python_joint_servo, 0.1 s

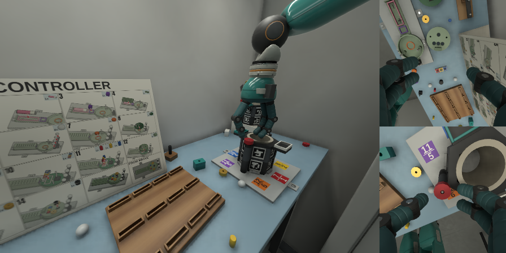R joints 54 117 -63 130 99 -61 155, 282 -432 148, 1 1 -100, -58 -81 -2, 37, tips 0 -28 145, 12 26 146, -12 26 146. L joints 102 59 -70 95 -77 97 29, 478 165 293, 0 0 -100, 87 -50 0, 62, tips 0 40 145, 12 -39 146, -12 -39 146. Torso joints 475. Base. Head -46 20. Camera 173 -67 289, 65 -67 -34, -72 -70 0
right.servo_j([0.936, 2.045, -1.105, 2.266, 1.734, -1.063, 2.705])
right.gripper.move(0.037)
right.move_thumb(0.000, -0.028, 0.145)
right.move_index(0.012, 0.026, 0.146)
right.move_middle(-0.012, 0.026, 0.146)
left.servo_j([1.776, 1.034, -1.213, 1.659, -1.343, 1.696, 0.514])
left.gripper.move(0.062)
left.move_thumb(0.000, 0.040, 0.145)
left.move_index(0.012, -0.039, 0.146)
left.move_middle(-0.012, -0.039, 0.146)
torso.move(0.475)
base.move(0.000, 0.000, 0.000)
head.move(-0.800, 0.351)

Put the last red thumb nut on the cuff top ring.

right.servo_j([0.939, 2.048, -1.102, 2.266, 1.741, -1.068, 2.700])
right.gripper.move(0.036)
right.move_thumb(0.000, -0.027, 0.145)
right.move_index(0.012, 0.027, 0.146)
left.gripper.move(0.063)
left.move_thumb(0.000, 0.041, 0.146)
left.move_middle(-0.012, -0.040, 0.146)
